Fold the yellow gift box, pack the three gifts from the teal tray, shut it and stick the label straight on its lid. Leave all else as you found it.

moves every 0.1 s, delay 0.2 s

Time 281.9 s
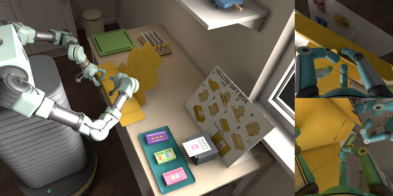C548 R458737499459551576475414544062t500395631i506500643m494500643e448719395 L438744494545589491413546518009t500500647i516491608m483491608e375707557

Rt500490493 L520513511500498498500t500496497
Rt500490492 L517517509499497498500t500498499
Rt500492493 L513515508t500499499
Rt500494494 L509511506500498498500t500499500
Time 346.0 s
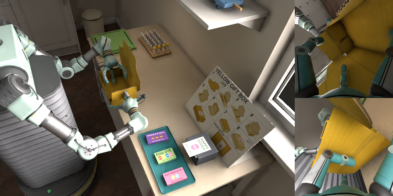C548 R471736472459505591502600495142t500522609i597556627m403556627e439726377 L460737495533553422481585550140t500607631i555469646m445468647e382732512

R495489513t500500501 Lt500503496
R494488512 Lt500502496
R495488510
Lt500506496
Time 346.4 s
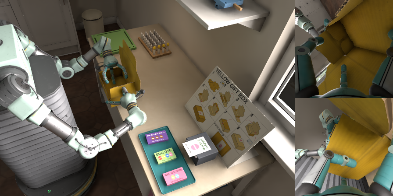C548 R469733476459506591502600495142t500523608i597556627m403556627e439726378 L459737495533554422481584550138t500605630i555469646m445468647e382733512

Lt500507496
hold
Ri501501499m499501499 Lt500507496
Lt500508496
Rt500491511m498501499
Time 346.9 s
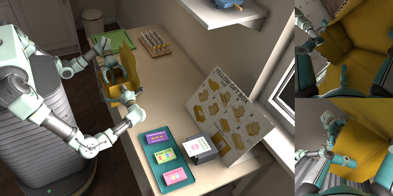C548 R469731477459506591502600495142t500524607i598557626m402556627e439725378 L459737495533553422481585550139t500605630i555469646m445468647e382733512

Rt500487516 Lt500509494
Rt500485521i498498502m501499501 Lt500510493
Rt500489518i497497503m501499501 Lt500509493
Rt500496513i499499501 Lt500508493
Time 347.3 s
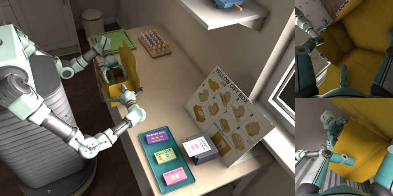C548 R469731477459506591502600495142t500516617i598557626m401557625e439725378 L460737495533553422481585550140t500607631i555469646m445468647e382732512

Rt500506502m498501498 Lt500505494
Rt500515490i503502497 Lt500503495
R499499504501500500500t500517478i504502496m499501498 Lt500502496
Rt500516478i504502496m501500501 Lt500502497
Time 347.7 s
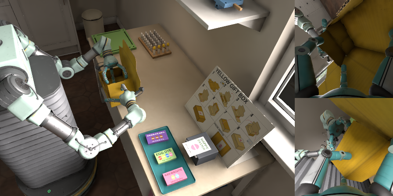C548 R469731477459506591502600495142t500517625i597557627m400557625e439725378 L459737495533554422481584550139t500606630i555469646m445468647e382732512

Rt500507485i503500497 Lt500504497
Rt500491506i498498502m501500500 Lt500508496
Rt500490509i495496505m501500501 Lt500508496
Ri495496505
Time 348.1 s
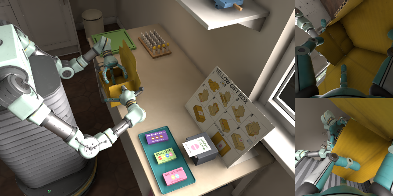C548 R469731478459506591502600495142t500530605i598557626m400558624e439725378 L459737495533553422481585550138t500605630i555469646m445468647e382733512

R499499502t500493508m501501500 Lt500509494
Rt500491511i501500500m502501501
Rt500490512i503502497m502502500 Lt500509493
Rt500492511i505503495m501502499
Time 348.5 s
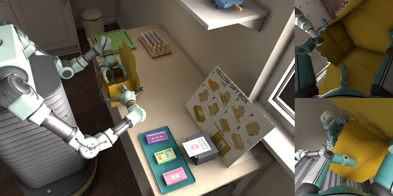C548 R469731477459506591502600495142t500520613i595555629m400557625e439725378 L460737495533553422481584550140t500607631i555469646m445468647e382732512

Lt500508494
Rt500508492i501500500m498500499 Lt500506494
Rt500514484i498499501 Lt500505495
Rt500515481i497498503m498498499 Lt500504495
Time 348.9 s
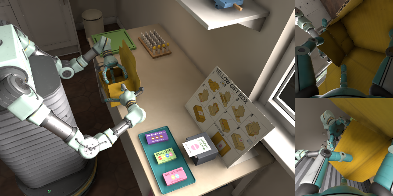C548 R469731477459506591502600495142t500515620i600558624m401558625e439725378 L460737495533553422481585550140t500607631i555469646m445468647e382732512

Rt500511480i496497504m502497503 Lt500502497
Rt500502494i497497503m504498504
Rt500494508i499498502m506499505 Lt500504496
Rt500490522i501499499m506500504 Lt500507495
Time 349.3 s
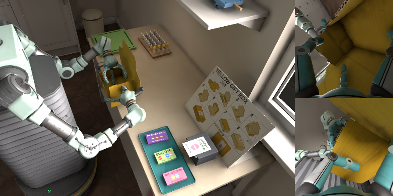C548 R469731478460506591502600495142t500531597i596555628m401556626e439725378 L459737495533554422481584550138t500605630i555469646m445468647e382733512

Rt500486525i503501497m507500504 Lt500508495
Rt500487521i504502496m506501503 Lt500508496
Rt500478524m502502500
Rt500474523i505504495m497504496 Lt500508495
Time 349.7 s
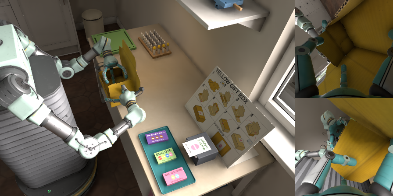C548 R469731477460506591502600495142t500520619i596555628m407555630e439725378 L459737495533553422481585550139t500606630i555469646m445468647e382733512

Rt500473520i504503495m495503495 Lt500509494
Rt500482514i501502498m494501495 Lt500509493
hold
Lt500507493
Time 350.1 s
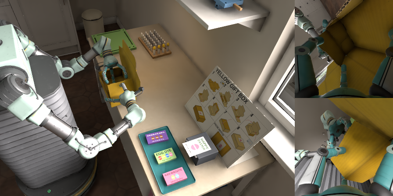C548 R469731477459505591502600495141t500492644i601559623m405556628e439725378 L460737495533553422481585550140t500607631i555469646m445468647e382732512

Ri499498502m497501498 Lt500505495
Ri500497501m496502496 Lt500504496
Rm496502496 Lt500504496
Ri501497500m501500500 Lt500505496
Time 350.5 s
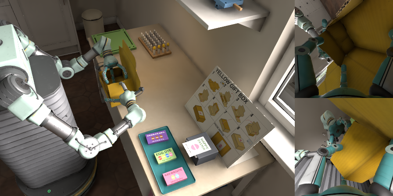C548 R469731477460505591502600495142t500488647i600558624m400557625e439725378 L460737495533554422481584550139t500606630i555469646m445468647e382732512

Rm501501501 Lt500507495
R498502502m503500502 Lt500508495
R498509502
R498515502 Lt500509494
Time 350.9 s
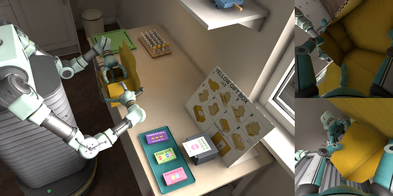C548 R469731477460505591502600495142t500487648i600556625m401558625e439726378 L460737495533553422481584550139t500606630i555469646m445468647e382732512

R498519502 Lt500509493
R498519502i499507498m500499500 Lt500509493
R498517502i497510497 Lt500508493
R498514501i496512497m499500499 L498511498494500500500t500507494
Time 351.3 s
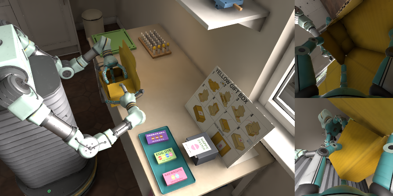C548 R469736477460505591503600496142t500486649i600554626m403556627e438727380 L460737495533553422481585550140t500607631i555469646m445468647e382732512

R499511501i495509499m498503498 L499510497495499500500t500505495
Ri498504499m498505496 L500509494498498501500t500504496
R499504501i500496502m499506496 L502509490503497503500t500503496
L503509486507498504500e501501494
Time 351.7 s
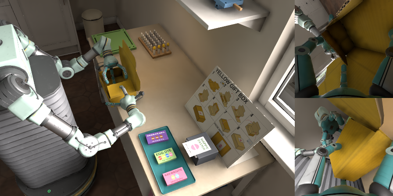C548 R469740478459505591502600495142t500485649i596565623m400557625e438727381 L460737494533555424480583551140t500607630i555469646m445468647e382732512

Ri503488504m502498502 L504510485509498505500
R499500500i502487504m502497503 L503510486509499505500t500504498
R499497500i502488503m501495503 L503511487510499506500t500505498i500500501
R499493501t500506498 L502511489510499505500t500504498
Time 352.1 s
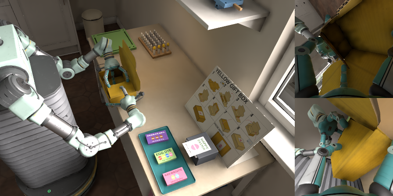C548 R469740478459505591502600495142t500486648i599555626m403556627e438728381 L462740490530568433474573563142t500610627i555468646m445468647e384732511

R499488501t500508497i497500502m501498502 L501511492508499504500t500504497i500502502
R498483501i498506499m502500501 L500509495505499503500t500502498i499503502m501501499
R498480502i499508498m503503501 Lt500499500i498505502m501502499
R499484502i500508497m503504500
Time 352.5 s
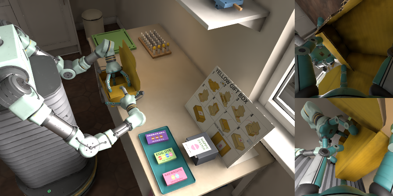C548 R469737478459505591502600495136t500494645i598550629m402555627e438727380 L464743487526577442469563571142t500613626i556467647m445468647e387730509

Ri500508497m502505499 L498503500499499500500
Ri499507498m500503499
Ri497503501m497501498
R499499501500500500500i497498503m495497498 L499499500500500500500
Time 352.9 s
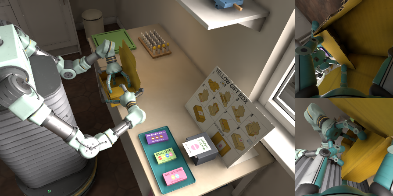C548 R469733478459505591502600495140t500495645i599561623m404560627e439726379 L464744487525579444469562572142t500612625i556467648m446470646e387730509

Ri501495502m497493501
Ri504492500m499490504 Li498500498m499499501
L498499501i498498497m498498501
Ri502499499m506503503 Li500496496m499498501
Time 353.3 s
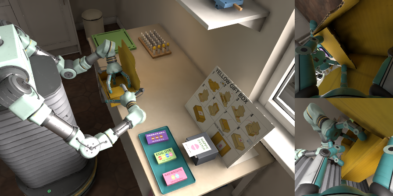C548 R469733478459505591502600495140t500495645i598557626m399555625e439726379 L464744487525579444468561572142t500612626i557469648m446469646e388729509

R498498500i500504497m508510501 Li499498497
Ri499508497m508510501 Li499500499m501501501
R498497502i497508498m511508502 L498502500499499500500i499502502m502504501
R498496503i497508498m507503503 L498503500i500502502m503506501
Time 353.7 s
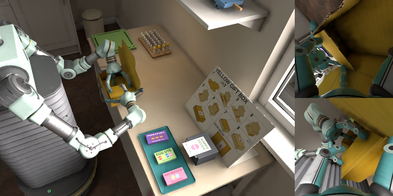C548 R469733478459505591502600495138t500496645i599557626m405560627e439726379 L464744487525579444469562572142t500612626i555466644m444466647e387730509

Ri497503501m501497502 L498503500499500500500i500502502m504508500
R499499501500500500500i497496504m491492498 L499499501500500500500t500499501i500504503m505508499
Ri501490504m489492496 Lt500498502i501505503m506507499
Ri503488503m489492495 Li500503502
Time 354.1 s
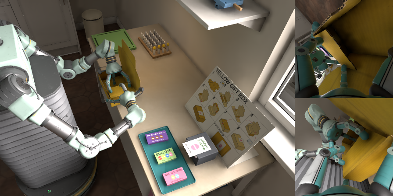C548 R468733478459506591502600495137t500496645i596563625m407559628e439726379 L464744487526579444469562572142t500612626i555468646m445470647e387730509

Ri503486503m496498498 Li499502500m502500500
Ri501495501m501502500 L498499500t500500499i497501498m499496501
Ri499503499m504504502
R499498501i499508498m504503502 L498501499499500500500t500501499i499499499m496496501
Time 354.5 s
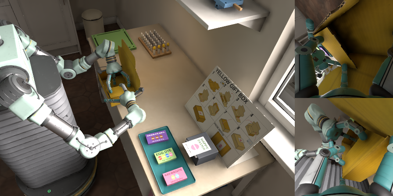C548 R468733478459506591502600495137t500496645i599548629m398554625e439726379 L464744487526578444468562572139t500611627i556469647m448472646e387730509

L498504499m495496500
R500498502501501499500 L497504499499500500500i499500500m494496500
R499498501i498501500m502499501 Lt500501500i499501501m497499500
Ri496501502m503498503 Li499503501m501501500
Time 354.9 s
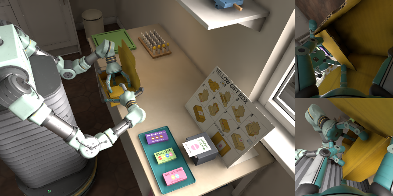C548 R468733478459505591502600495138t500496645i599556626m402557626e439726379 L464744487526578443469562572142t500611626i555467646m443466647e387730509

R499498501500500500500i499500500m504498503 Li499504502m503502500
Ri502501498m504498503 Li500506501m503502500
Ri505501496m503500502
Rt500518488i505502495m499502499
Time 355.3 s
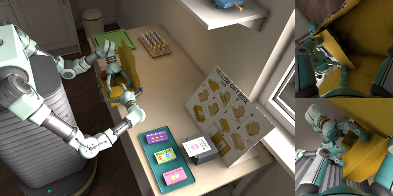C548 R468732478459505591503600495133t500496645i595555628m405554629e439726379 L464744487526579444469562572142t500611627i555468647m444467647e387730509

Rt500526480i502501498m496504496
Rt500523480i499500500m495504495
Rt500513483i499500500m495503494
Rt500506487m498501498
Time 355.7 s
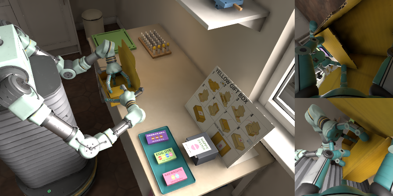C548 R468732478460505591502600496142t500518628i598556627m402558626e439726379 L464744487526579444469562572142t500611627i555469647m445468647e387730509

Rt500504488i502501498m501498502
Ri503502497m501498501
Ri505503496m501498502
Ri502502498m502497503
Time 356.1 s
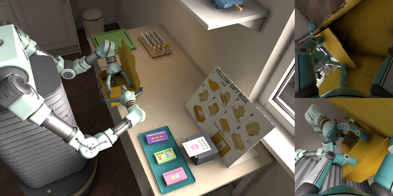C548 R468732478459505591502600496142t500525613i596555628m400558625e439726379 L464744487526579444469562572142t500611627i555469647m445468647e387730509

Ri501500499m503498502
Ri499499501m503499502
Rm505499503
Rm502502501
Rm499504498
Rm496505496 L498506499501500501500
Rm495504495 L500510496506500504500
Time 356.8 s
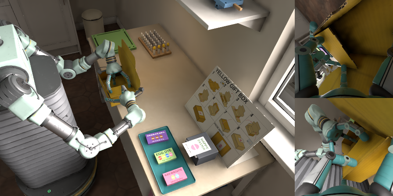C548 R468732478459505591502600495142t500525611i597556627m405555629e439726379 L464744487526579444469562572142t500611627i555470647m445468647e387730509

Rm495502495 L502515492511499505500e507495498
Rm497498499 L503517491513499506500e508493498
Rm501497502 L503518491514499506500t500500499i500496499
Rm503497504 L503519490515500507500m500502500
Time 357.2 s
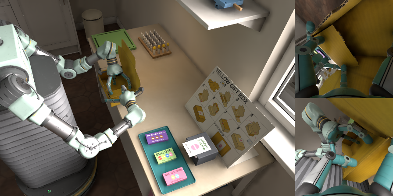C548 R468732478459505591502600495142t500525611i597556627m399560623e439726379 L465747485521585452466552578142t500611627i555471647m445468647e389728509

L504518490515500507500t500498500i500496499m500502501
Ri501501499m502500502 L503516490514501507500m501499501e514488495
Ri501502499m503499503 L503512489510501505500t500499500i500493501m502495501e511490499
Rm506499505 L502507490t500503499i500488501m502489501e507493500
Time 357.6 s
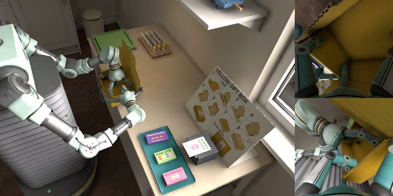C548 R469732478460506591503600495142t500525611i598556627m401557625e439726378 L466753484514594470461533586139t500610627i555472646m444473646e394724506

R496498505i496501503m506499505 L501501490500500500500
R496497506i494500505m507499505 L501497490497500499500
Ri494500505m507499505 L501495489495500498500
R495496508 L501493489494500498500t500499501i501495499m499494498
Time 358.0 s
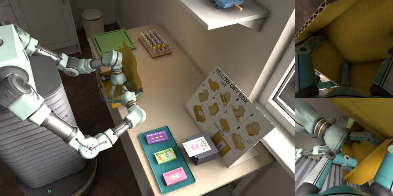C548 R469732477460507591503600494142t500525611i602559621m402557626e439725378 L467755483511597476460526588140t500612626i554472647m446473648e396722507

L500493490494500497500t500496502i502494498m498492497
L500494493t500494503i503492497m497490495
L500495494t500494504i505489496m496486495
Lt500495503i506487496m495484496
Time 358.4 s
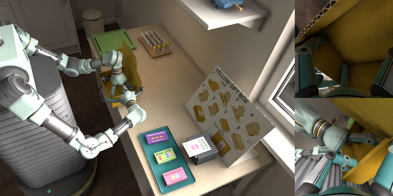C548 R469732478460507591504600494142t500525611i600557624m404555628e439725378 L468753480513595472461531587140t500612626i553471647m446472646e395723507

L500498495t500497502i506487497m494485498
L499499495497501499500
R495499505 L499500495498501499500
L499502495499501500500
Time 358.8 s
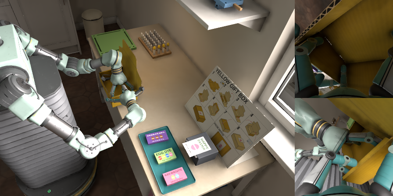C548 R469732478460507591504600494142t500525611i600557624m405555629e439725378 L468753481513595473460530587141t500609627i555467645m446467644e395723507

R495498505 L499502496500501500500
Ri497499503m496502497
Ri495497505m495502496
Ri494497506m495502496 L499500495
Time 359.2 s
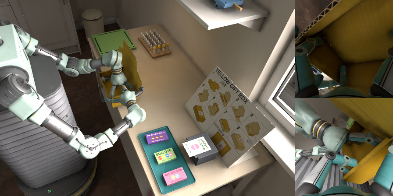C548 R469732478460507591504600494142t500525611i600558624m405556629e439725378 L468754481512596475460528587142t500608628i556465645m445465645e396722507

Rm500499501
Ri494497506m504497505
R495500505m505498506
R495504505 Lt500505498i498505503m500505502
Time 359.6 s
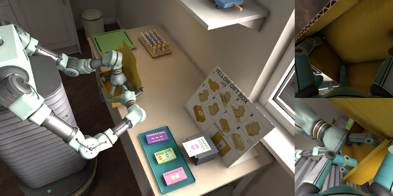C548 R469732478461507592503600494142t500525611i598557626m398558622e439726378 L468754481512596475460527588142t500608628i557464644m445464645e396722507

R495507505 Li496508505m499509504
R495508505 Lt500505498i496510505m501512504
R495509505 Lt500503498i494507504m502508504
R496508504i499503500m504501503 Lt500501500i495500502m503500502
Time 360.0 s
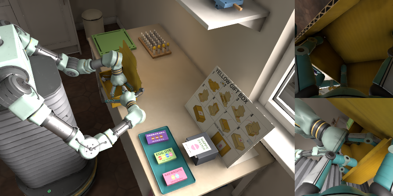C548 R469734478460506592503600495142t500525611i598555627m398557623e439726379 L468754480512596474461528587142t500612626i556472648m444472647e396722506

R496507503i499505499m505502502 Lt500496503i497492499m503491499
R496507503t500502500i498506499m506504502
Rt500503502i494503503m507503504
Rt500505500i495502503m507502504 Lt500496502i507491495m497489496
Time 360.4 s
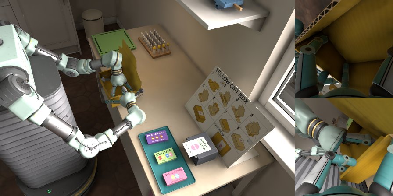C548 R469735478460506591503600495142t500524612i600558624m401557626e438726379 L468754480512596474461528588137t500614625i551475650m446475649e396723507

Rt500507498i495499504m505501503 Lt500496502i505490495m496486495
Lt500495502i504490494m497484494
Lt500495503i508487495m495482494
Rt500499495i502494501m496497499 Li509486496m493481496
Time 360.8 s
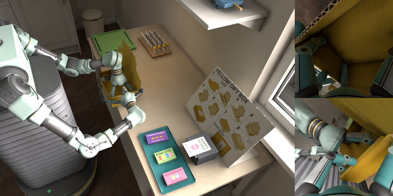C548 R469735478460506591503600494142t500526614i597560626m405558627e439726379 L467755481512596475460527588138t500611626i553471646m447471646e396722507

Rt500498493i504492500m494495497 Lt500499502i507488499m494483498
Rt500497493i506491499m494494497
Rt500500495m500493503
Rt500504497i502500498m501499501
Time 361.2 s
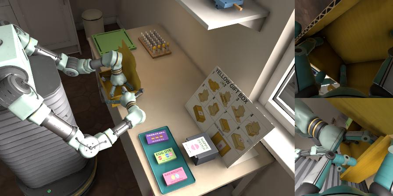C548 R469736478460507591503600494142t500522612i598553627m397556623e439726379 L467755482511596476460526588140t500608628i555467644m448466644e396722507

R496498503i498507500m504505501 L500498493497501499500
R496492504 L500498493498501500500
R496489504 L500498492499501500500
R496488504i495504502m503503502 Lt500503498i499503502m496504502
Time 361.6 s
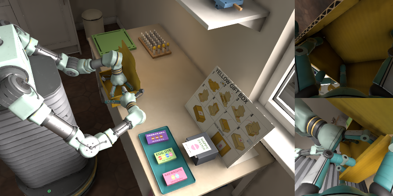C548 R469735478459507591504600494142t500523611i600553626m398556623e439726379 L467754482511596476460527588141t500609628i556467645m448466645e396722507

R495488505t500502498i492504504m504502502 L499498494499501500500i498506504m495509503
R496491506i491503505m504501503 L499499496500500500500i496509505m497514504
R502494507i492501505m505498505 L505499501i493506505m498509503
R511496510i494498505m505496505 L514499504500500500500t500498501i493500503m501502502
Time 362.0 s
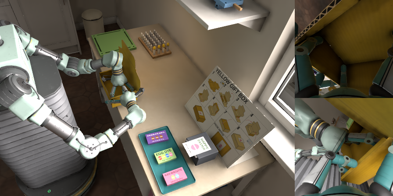C548 R469732478460507591503600494142t500526608i597559626m400559624e439725378 L468754480510597476461526588142t500612626i556471647m443472647e397722506

R522497513i498495503m504495505 L525499509t500496502i495493500m504492500
R531498516 L533499512499501499500
R536498518500501501500e521485543 L537499513499502499500
R536497518t500501499i506501495m498502498e519484550 L538498512t500502500i506493495m502487496
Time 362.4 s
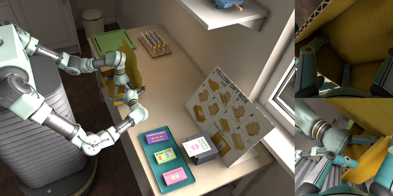C548 R475732481459506591503600495142t500526608i594556629m403556628e444722385 L474754483510597477460525588136t500611626i550474650m444476649e402715506

R529497516501502500500t500502498i506501496m497503497e516486547 L532498509t500503499i506493495m501482494
R520497514501501500500m498504497e512485540 L523498507i506493495
R510498510t500502498i504502495m502501501e507489527 L513498503t500502499i508492495m498481494
Ri499501501m506498506 Lt500500501i509492496m494483495
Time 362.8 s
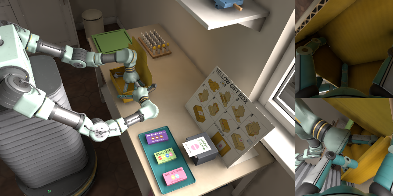C548 R488732486461506592503600495142t500527607i600556625m398559622e449717400 L487755489509597477461524589140t500613626i553470646m448470646e411701506

R498499504i496501503m505497506 Lt500498502i510493498m491484497
hold
hold
R496498505 L498498498495501497500
